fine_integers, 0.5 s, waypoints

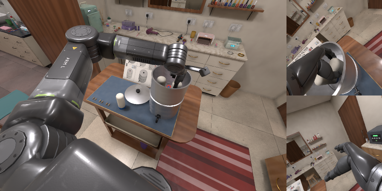R 282 -370 1372, 75 60 -30, 67 -67 32, 96, tips 15 -12 123, 21 106 124, 4 106 125, -13 107 122, -28 104 102. L 507 120 1085, 0 0 -100, -100 5 0, 46, tips 19 -15 124, 23 -78 125, 5 -76 125, -10 -42 56, -22 -42 51. Base. Head 30 48. Camera 60 71 1469, 58 32 -75, 50 -87 2
28216,-36964,137193,-20810,-11559,-17300,9600,1500,-1205,12306,2110,10567,12423,397,10635,12531,-1253,10672,12162,-2815,10438,10221,50736,11980,108526,21657,-22726,47,4639,1909,-1536,12443,2316,-7758,12518,542,-7593,12539,-963,-4207,5617,-2186,-4191,5079,0,0,0,5219,8395

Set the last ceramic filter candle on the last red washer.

28194,-36936,137241,-20818,-11574,-17296,9600,1492,-1200,12307,2113,10562,12425,393,10631,12533,-1256,10666,12164,-2816,10434,10224,50549,12348,112806,21638,-22748,48,5404,1557,-1223,12445,2309,-8090,12519,657,-8171,12544,-972,-4096,6216,-2198,-4039,5645,2,9,6,5214,8394
